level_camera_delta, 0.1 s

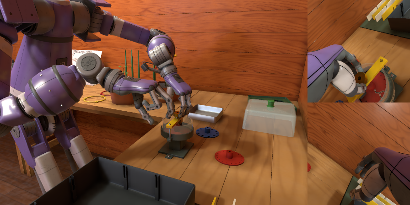R 13 222 584, 45 88 -14, 84 -47 -27, 39, tips 15 20 124, 24 74 125, 6 74 126, -10 40 66. L 84 288 796, -1 100 0, -69 -1 73, 23, tips 15 -28 124, 24 -66 125, 6 -65 125, -10 -43 56. Base. Camera 434, 0 30 95, 100 1 0

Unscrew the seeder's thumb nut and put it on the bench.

R500500500500500500501t500500500i500500500m500500500r500500500 L500500500500463499485t502482494i499508498m499509497r500500500 B500500500
